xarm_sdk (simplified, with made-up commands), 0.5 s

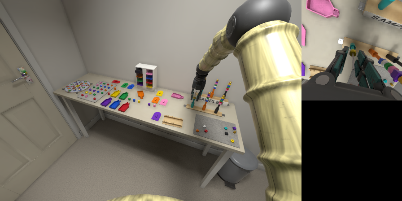R 905 -220 918, 0 0 -100, -24 -97 -1, 28. Camera 137 11 1456, 78 11 -62, 14 -99 0
arm.set_servo_cartesian([904.8, -220.0, 917.5, -179.7, -0.1, -13.8])
arm.set_gripper_position(216)

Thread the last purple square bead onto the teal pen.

arm.set_servo_cartesian([810.9, -241.0, 928.1, -179.7, -0.4, -12.8])
